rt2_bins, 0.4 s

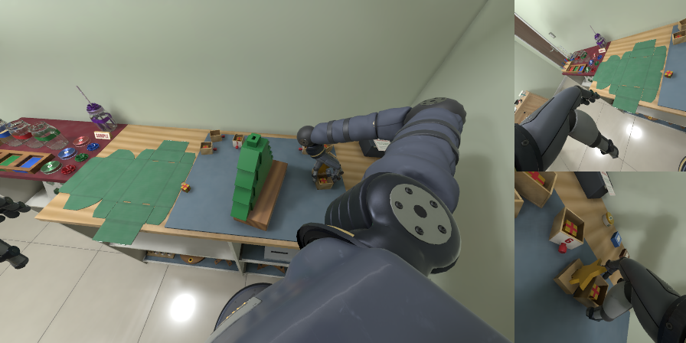R 247 -558 49, -27 21 -94, -62 -79 0, 67, tips 15 6 125, 24 88 125, 6 88 125, -10 40 66, -21 39 60. L 460 180 332, 0 0 -100, -100 0 0, 96, tips 15 12 123, 21 -106 124, 4 -106 125, -13 -107 122, -28 -104 102. Base. Head -42 50. Camera 108 -52 622, 48 -43 -77, -67 -74 0

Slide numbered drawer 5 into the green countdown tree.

0 128 128 128 128 128 128 151 129 141 126 127 123 127 128 123 127 128 128 126 129 128 126 128 128 128 128 128 128 0 128 128 128 128 128 128 128 128 128 128 128 128 128 128 128 128 128 128 128 128
